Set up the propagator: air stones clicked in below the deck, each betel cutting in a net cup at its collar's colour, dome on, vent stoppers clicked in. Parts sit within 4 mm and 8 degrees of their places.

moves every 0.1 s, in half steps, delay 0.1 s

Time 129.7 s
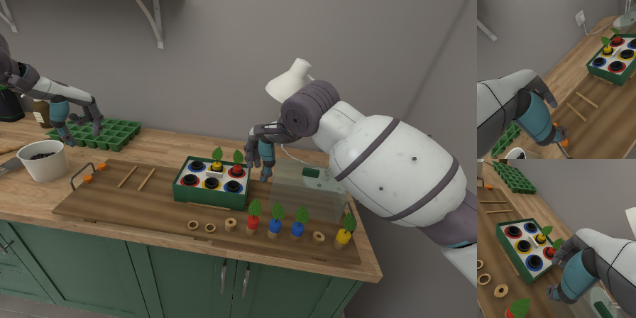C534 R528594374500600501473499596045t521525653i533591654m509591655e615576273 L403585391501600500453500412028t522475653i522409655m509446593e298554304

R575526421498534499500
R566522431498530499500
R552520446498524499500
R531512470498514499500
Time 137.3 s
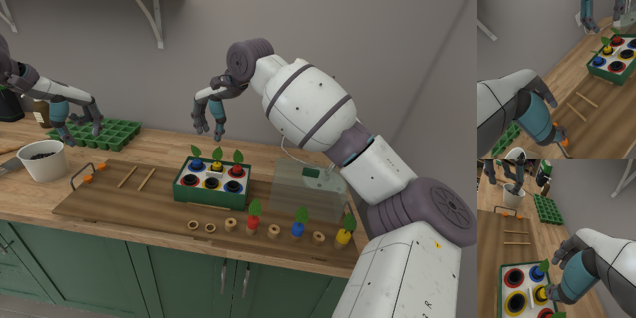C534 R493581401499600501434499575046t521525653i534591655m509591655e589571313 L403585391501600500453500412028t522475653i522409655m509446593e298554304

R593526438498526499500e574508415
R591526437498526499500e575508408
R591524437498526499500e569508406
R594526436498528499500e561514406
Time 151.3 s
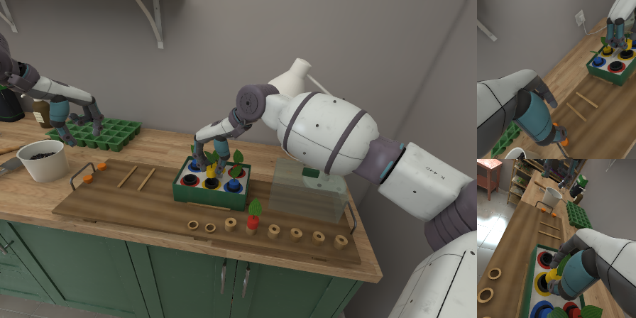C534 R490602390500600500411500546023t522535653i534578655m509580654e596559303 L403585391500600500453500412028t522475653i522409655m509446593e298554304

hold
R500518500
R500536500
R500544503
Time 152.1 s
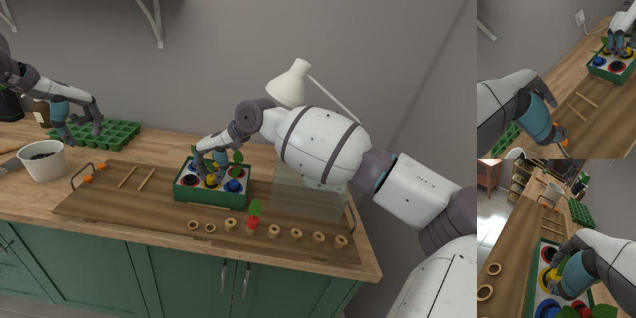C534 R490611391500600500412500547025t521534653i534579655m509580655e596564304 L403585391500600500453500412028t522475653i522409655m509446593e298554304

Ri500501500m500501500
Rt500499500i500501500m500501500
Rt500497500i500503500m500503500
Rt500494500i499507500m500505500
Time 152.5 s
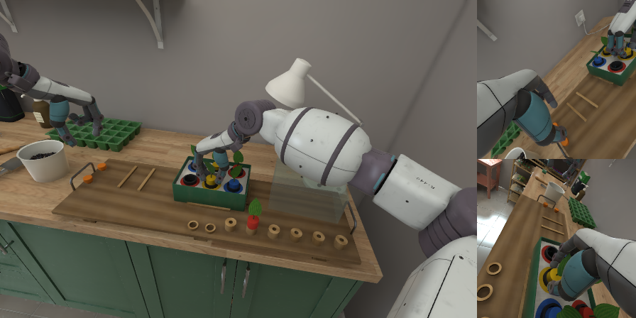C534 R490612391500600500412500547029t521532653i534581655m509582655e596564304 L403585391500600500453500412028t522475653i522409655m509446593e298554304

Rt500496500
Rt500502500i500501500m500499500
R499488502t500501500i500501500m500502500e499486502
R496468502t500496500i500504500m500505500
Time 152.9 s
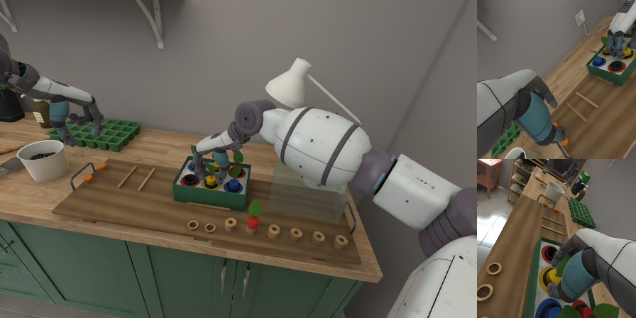C534 R490611391500600500412500547034t521530653i534585655m509585655e596563304 L403585391500600500453500412028t522475653i522409655m509446593e298554304

R493438503t500495500
R496416502
R501400498500502500500e490454500
R510398493498506499500e497450490
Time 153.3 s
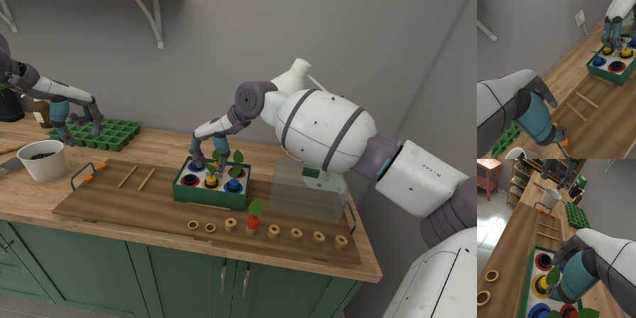C534 R490595391500600500412500547044t521526653i533590655m509590655e595557304 L403585391500600500453500412028t522475653i522409655m509446593e298555304

R528414478500516500500e515456469
R554446458500532500500e543472435
R575488443500542500500e559488412
R581518437500546500500e564504403
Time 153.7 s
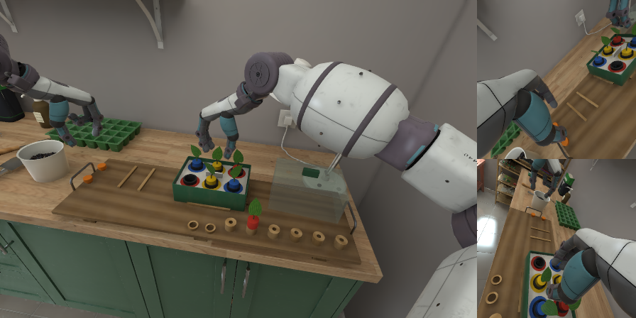C534 R499583384500600500423500563044t521526653i533590655m509590655e602550292 L403585391501600500453500412028t522475653i522409655m509446593e298554304

R580540439500546500500e558514404
R576546441500546500500e552520405
R574548440498546499500e549526407
R574546440498544499500e542528410
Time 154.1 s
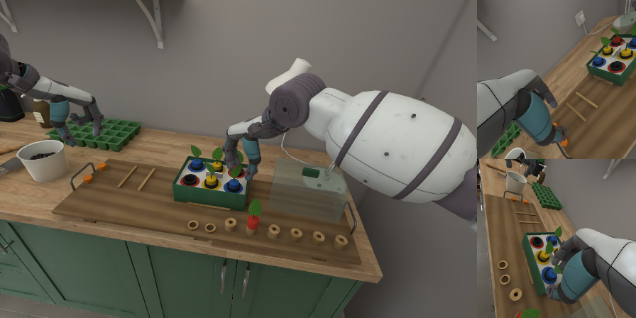C534 R515592371500600500448500585044t521526653i533590655m509590655e613554272 L403585391501600500453500412028t522475653i522409655m509446593e298554304

R568540445500540500500e534526417
R558534455500534500500e524522431
R537522472498522499500
R515512489
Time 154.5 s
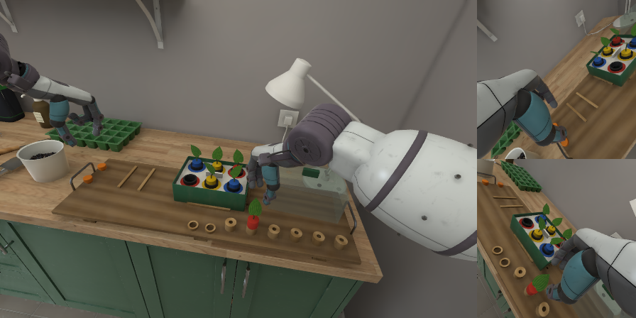C534 R527599361499600500470500595044t521526653i533590655m509590655e619559258 L403585391500600500453500412028t522475653i522409655m509446593e298555304

R500500500
hold
hold
R497510498
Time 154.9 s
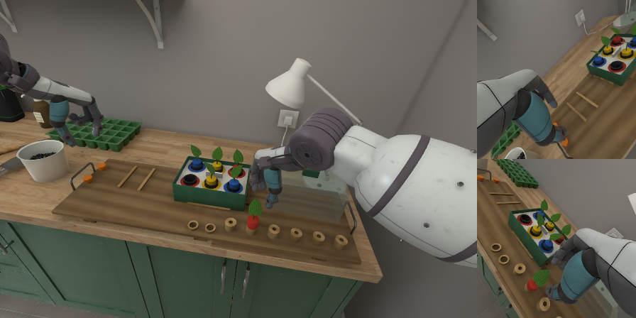C534 R527599362500600500470500595044t521526653i533590655m509590655e619559258 L403585391500600500453500412028t522475653i522409655m509446593e298555304

R491528496
R483546496
R479552495
R482554495
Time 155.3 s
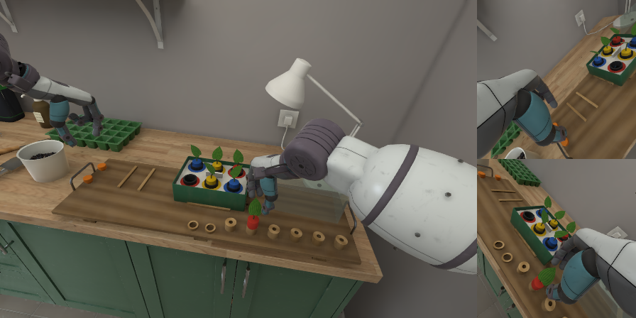C534 R525607361500600499470501595044t521526653i533590655m509590655e619561259 L403585391500600500453500412028t522475653i522409655m509446593e298555304

R486554492
R490550490
R496542492t500502500i500499500m500499500e503506495
R499530494t500506500i500495500m500495500e502506497
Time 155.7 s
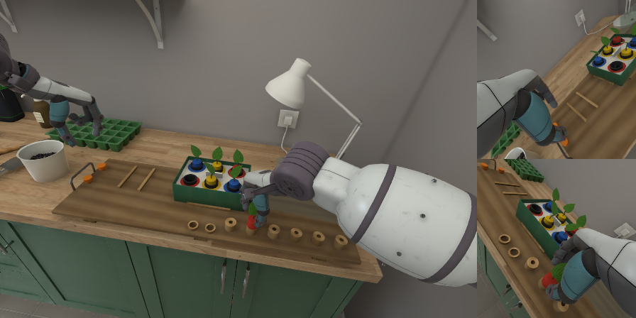C534 R522618359500600499470501595044t521526653i533590655m509590655e619564260 L403585391500600500453500412028t522475653i522409655m509446593e298555304

R500514497t500506500i500494500m500494500e500502497
R501508498t500505500i500494500m500494500
R500502500t500504500i500494500m500494500
Rt500504500i500494500m500494500
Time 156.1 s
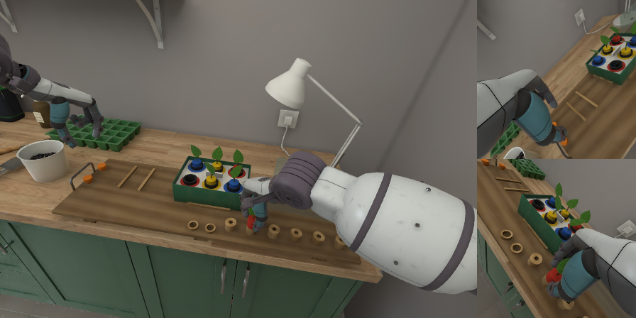C534 R522619359500600500470500595029t522533653i533582655m509583655e619565259 L403585391500600500453500412028t522475653i522409655m509446593e298555304

Rt500504500i500494500m500494500
Rt500499500i500494500m500499500
R500500500t500503499i500498499m500498499
R500498500t500507498i500498498m499497498
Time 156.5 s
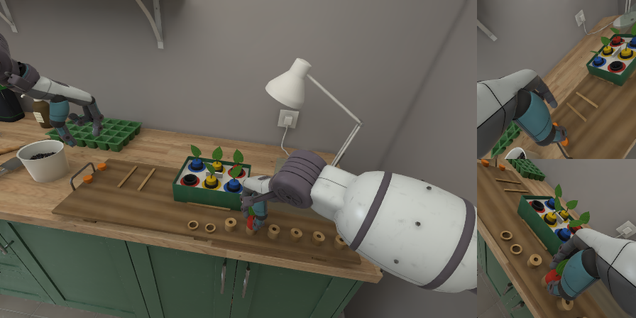C534 R522619359500600500470500595025t521532654i534577655m509580655e619564260 L403585391500600500453500412028t522475653i522409655m509446593e298555304

R500482500t501511497i500498498m499496498
R500456500t501508499m500497499
R489430509i499497500
R469412522500496500500m500496499e482458539
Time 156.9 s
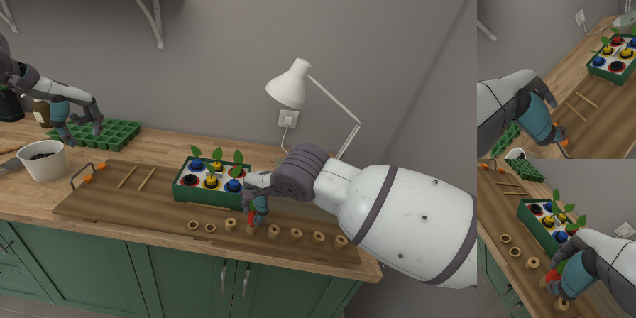C534 R522611359499600500470500595024t522535653i534578654m509580655e619562260 L403585391500600500453500412028t522475653i522409655m509446593e298555304

R445416540500490500500t500507498e470450567
R426432553501488498500e458448588
R413450561501486498500t501508498m500495498e451454597
R409456563500486500500e442454599
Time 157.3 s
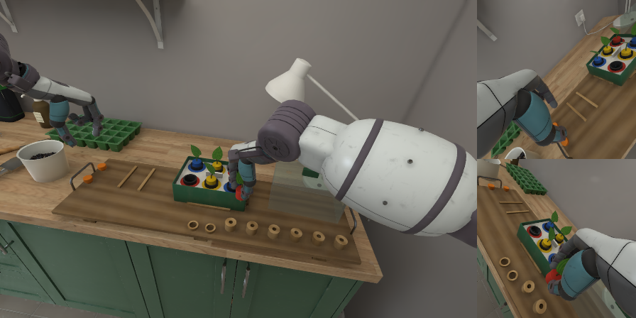C534 R508597369500600500462500593023t521535653i534578655m509580655e611552277 L403585391500600500453500412028t522475653i522409655m509446593e298555304

R409460563500488500500e439462597
R409460563502488501500t501509498i499496498e437466590
R407466562502486501500e432470586
R406470564502486501500e430474582
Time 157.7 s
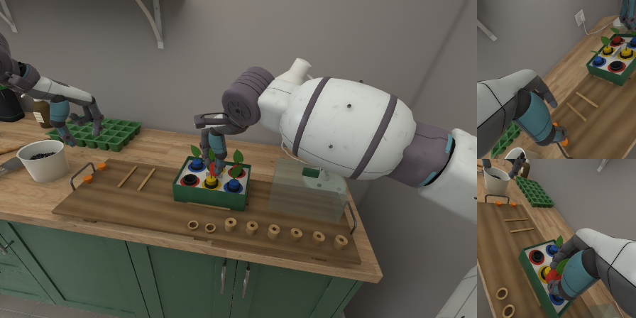C534 R489589382500600499454501589023t522535653i533578654m509579655e597544296 L403585391500600500453500412028t522475653i522409655m509446593e298555304

R414498559502488501500i500496499e435488574
R427540551502490501500e447510565
R451570534502492501500e468526546
R477578518
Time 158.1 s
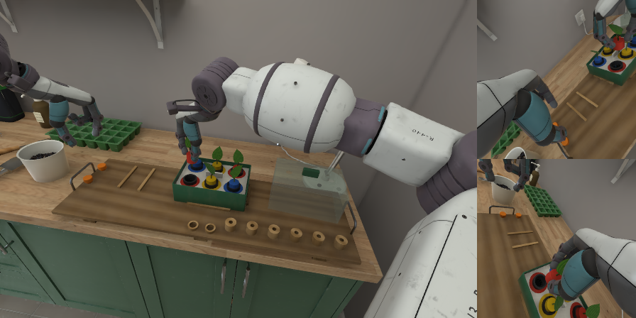C534 R473594392500600499447501585023t522535653i534578654m509579655e585544310 L403585391500600500453500412028t522475653i522409655m509446593e298555304

R497560505
hold
hold
R500500497
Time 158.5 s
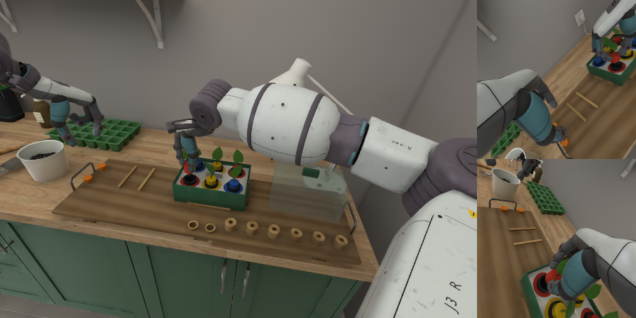C534 R473601393500600500447500585023t522535653i534578654m509579655e586548311 L403585391500600500453500412028t522475653i522409655m509446593e298555304

hold
hold
hold
R502502501
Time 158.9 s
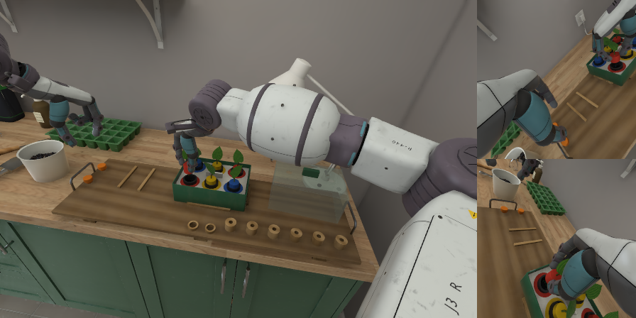C534 R473602393500600500447500585023t522535653i534578654m509579655e586548311 L403585391500600500453500412028t522475653i522409655m509446593e298555304

hold
hold
R500502500
R502518501
R503538500
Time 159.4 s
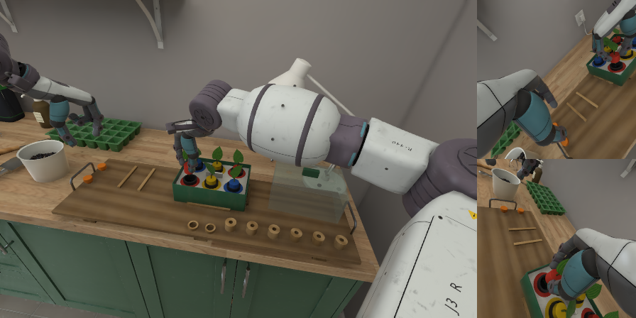C534 R473602393500600500447500585023t522535653i534578654m509579655e586549311 L403585391500600500453500412028t522475653i522409655m509446593e298555304

R503546500e503518502
R502540501t500507499i499497500m500496499e500512503
R502526501t500502500i500499500m500499500
R500516500t500499500i500501500m500501500
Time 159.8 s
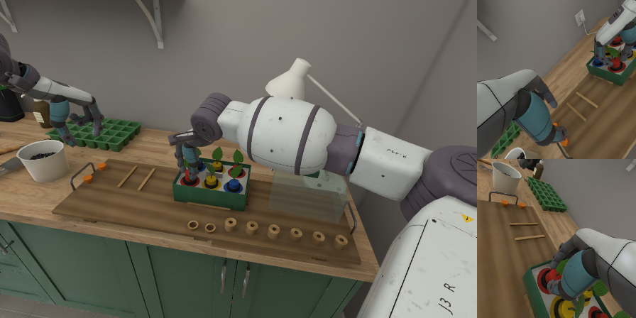C534 R473611393500600500447500585024t522535653i534578655m509580655e586552312 L403585391500600500453500412028t522475653i522409655m509446593e298555304

hold
R500502500i500501500m500501500
Rt500499500i500501500m500501500
Rt500497500i500503500m500503500
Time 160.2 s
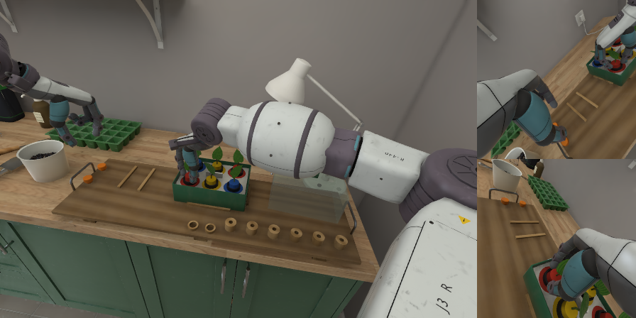C534 R473612393499600500447500585027t521533653i534579655m509581655e587553312 L403585391500600500453500412028t522475653i522409655m509446593e298555304

Rt500495500i500506500m500506500
Rt500497500i500506500m500504500
Rt500499500
hold
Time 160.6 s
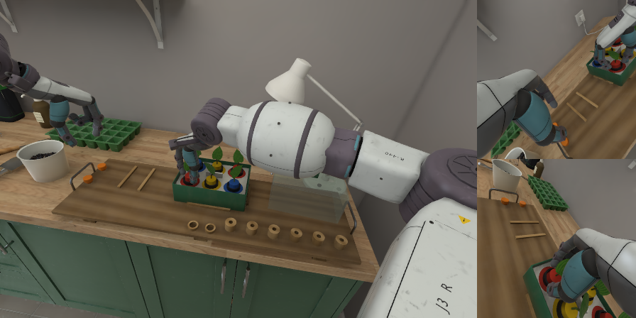C534 R473612393500600500447500585036t521529653i534585655m509586655e587553312 L403585391500600500453500412028t522475653i522409655m509446593e298555304

hold
R498500499
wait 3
R498478503t500498500i500503500m500503500
R498452506t500496500i500505500m500505500
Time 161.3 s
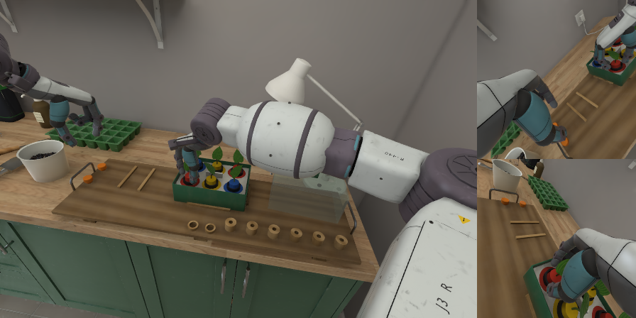C534 R473611393500600500447500585037t521529653i534587655m509587655e586552312 L403585391500600500453500412028t522475653i522409655m509446593e298555304

R498420506e491460496
R503406502t500503500i500497500m500496499
R527404500500506500500t500506500
R559422500498514499500t500506500i500495500m500494500
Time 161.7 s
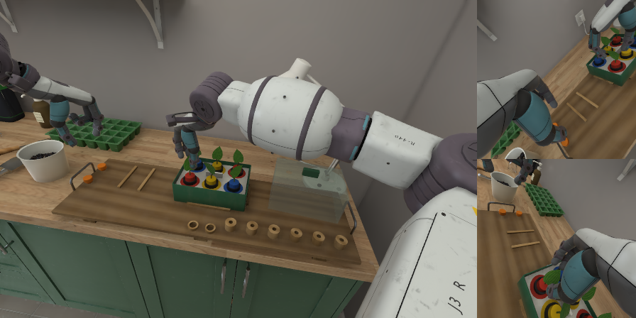C534 R474593394500600500448500585037t521529653i534587655m509586654e586545310 L403585391500600500453500412028t522475653i522409655m509446593e298555304

R590452500498522499500t500501500i499500500m499500500e540484450
R608478500500524500500t501507498i499496499m500497499e549494441
R614498497500526500500t500501500i500498500m500498500e554508438
R613504499500526500500t500502500i500499500m500499500e550512440
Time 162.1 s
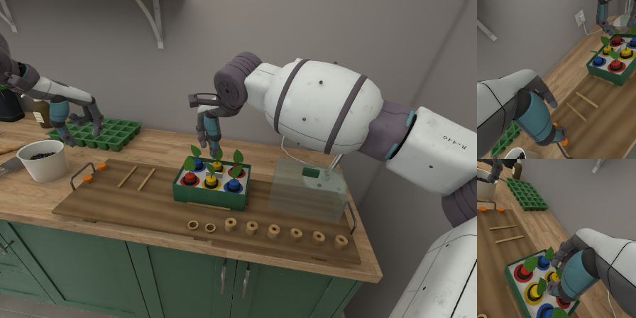C534 R495586394499600500463500593028t522535652i533583654m509583654e596544298 L403585391500600500453500412028t522475653i522409655m509446593e298555304

R613508499498526499500t501511498i499495499m500495499e546514442
R612506501500526497500t500499500i500501500m500500501e543514442
R613506499501526498500t500506499i500496500m500496499e538512443
R613506499501526498500t499494502i501501501m500502501
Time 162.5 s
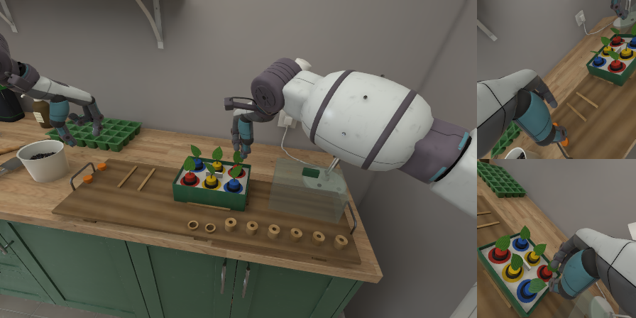C534 R518588394499600500481500598023t522538652i533582654m509581654e605547286 L403585391500600500453500412028t522475653i522409655m509446593e298555304

R613504499500526500500t499496501
R613506499498526499500
R613508499498526499500e526516452
R612506501500526497500t500499500e522510455
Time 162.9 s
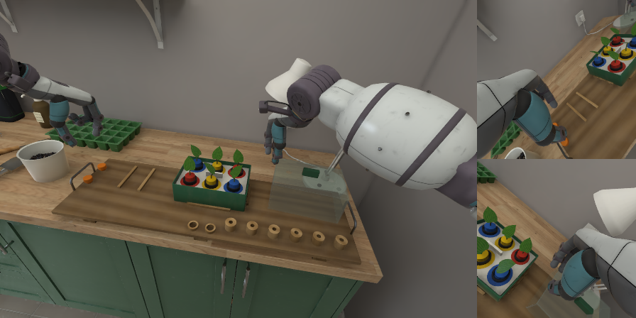C534 R542589393499600500499500600027t521534653i534582655m509582655e611551275 L403585391500600500453500412028t522475653i522409655m509446593e298555304

R610506500501528498500e520512458
R609506498501526498500e518514461
R596504499501522498500e514510466
R576504500498518499500
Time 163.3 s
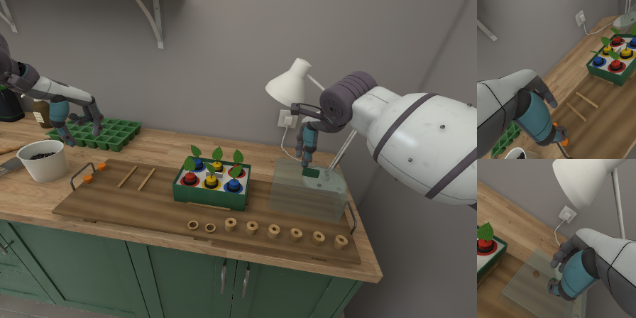C534 R564590393499600500517500599028t521534653i534582655m509582655e615554267 L403585391500600500453500412028t522475653i522409655m509446593e298556304

R542502500
R514502500500504497500
hold
R497498500
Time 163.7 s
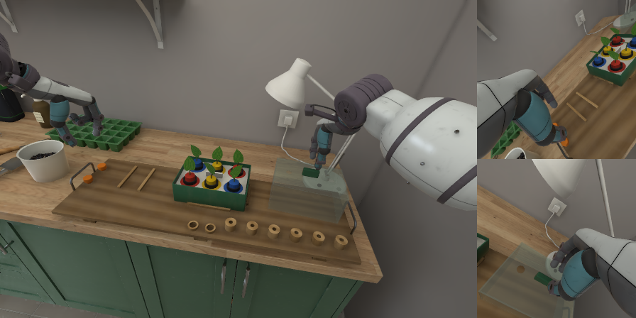C534 R570591393500600500522500598028t521534653i534582655m509582655e616555265 L403585391500600500453500412028t522475653i522409655m509446593e298556304

hold
hold
R493522503e501498498 Le498492499
R489544505e502502501
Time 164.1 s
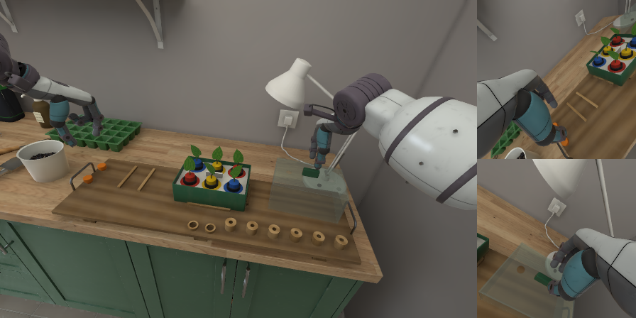C534 R569592393500600500522500598028t521534653i534582655m509582655e616554266 L403585391500600500453500412028t522475653i522409655m509446593e298555304

R490554503
R494552501t500502500i500498500m500498500
R497528500t500505500i500495500m500494500
R500512500i500495500
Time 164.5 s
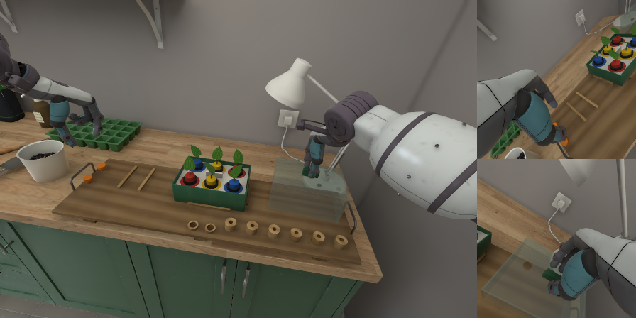C534 R568601394500600500522500598024t521536653i534580655m509580655e616557266 L403585391500600500453500412028t522475653i522409655m509446593e298555304

R500502500502500501500t500505500i500494500m500494500
Rt500504500i500494500m500494500
Rt500504500i500494500m500494500
Rt500499500i500494500m500494500
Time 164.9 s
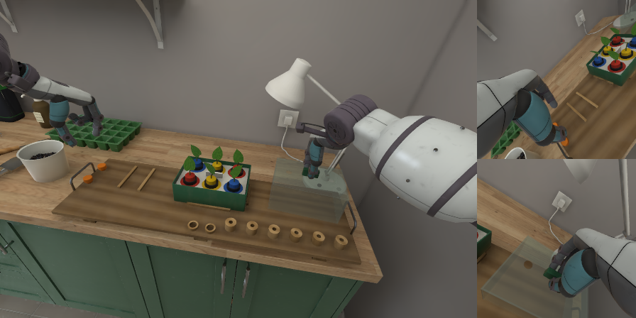C534 R568602394500600500522500598012t521540654i534573655m509573655e616557266 L403585391500600500453500412028t522475653i522409655m509446593e298555304

Rt500502499i500499499m500499499
R500498500t501513497i499495498m499495497
R498492499t503524492i498491496m499491495
R500470500t504530489i497487495m499487494
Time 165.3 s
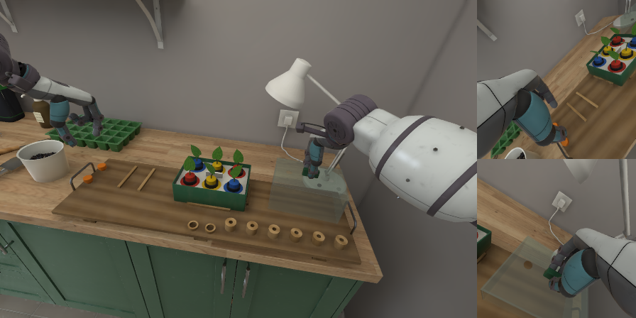C534 R568601394500600500522500598009t521542653i534571655m509571655e616557266 L403585391500600500453500412028t522475653i522409655m509446593e298555304

R500444500i497486494m499487493
R500414500t503528489i497485494m499486493e492466504
R497394500
R484382501
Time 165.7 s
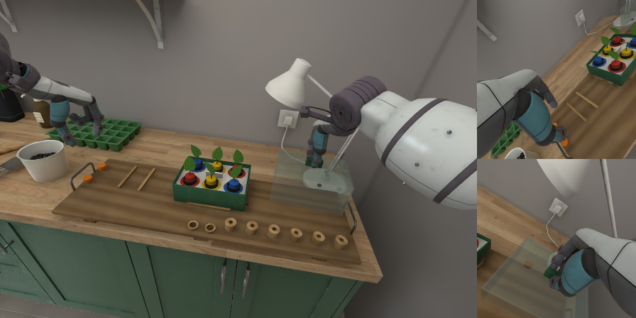C534 R568586394500600500522500598008t521543653i534571654m509571654e615551267 L403585391500600500453500412028t522475653i522409655m509446593e298555304

R469390503500498500500
R442408506498496499500e474452533
R421428508498496499500e468450541
R398452509e467458547
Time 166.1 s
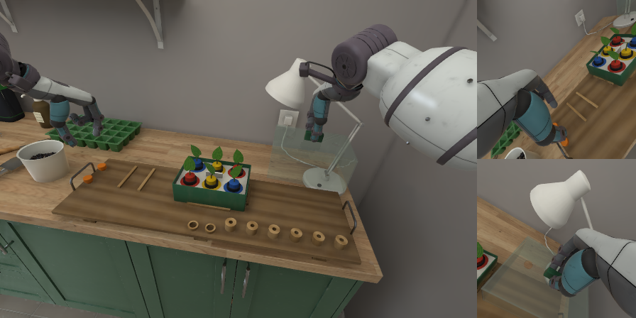C534 R557567395500600500520500598008t521543653i534571654m509571654e610543273 L403585391500600500453500412028t522475653i522409655m509446593e298555304

R391470509500496500500e464464551
R387482508e461464551
R388484509500496500500e458466553
R385482510e454466555
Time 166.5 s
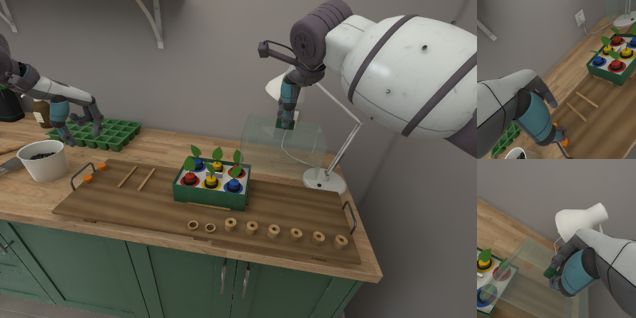C534 R534562397500600500518500598008t521543653i534571654m509571654e602535284 L403585391500600500453500412028t522475653i522409655m509446593e298555304

R385482510500496500500e449464555
R387482508e446466555
R387486508500496500500e443466553
R387492508502496501500e440468553
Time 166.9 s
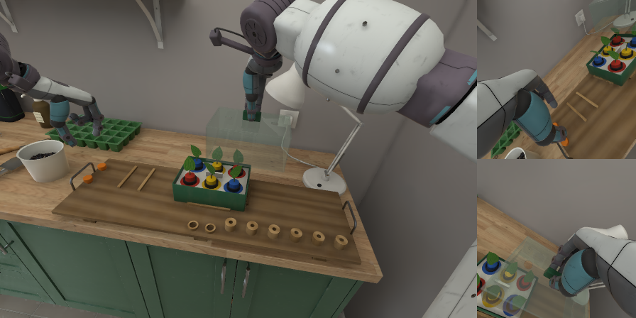C534 R511559399500600500515500599008t521543653i534571654m509571654e591528296 L403585391500600500453500412028t522475653i522409655m509446593e298555304

R391500509502496501500e441474552
R415518506e456490542
R445534505e474504530
R476528503e490506515
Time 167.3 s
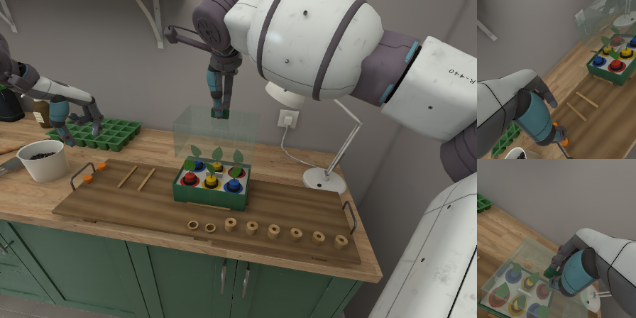C534 R493563400500600500514500599008t521543653i534571654m509571654e581525304 L403585391500600500453500412028t522475653i522409655m509446593e298555304

hold
hold
hold
hold
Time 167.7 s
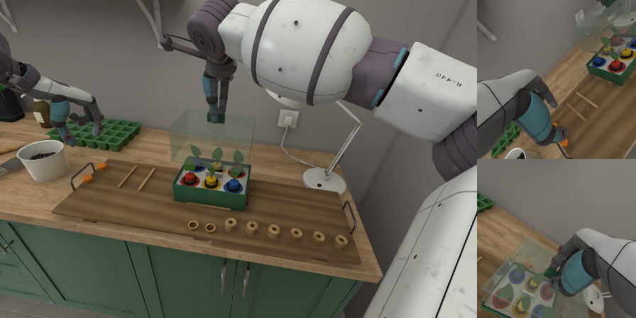C534 R492564400499600500514500599008t521543653i534571654m509571654e581526305 L403585391500600500453500412028t522475653i522409655m509446593e298555304

hold
R498518496502498501500
R497538493506498502500
R499556494509500501500
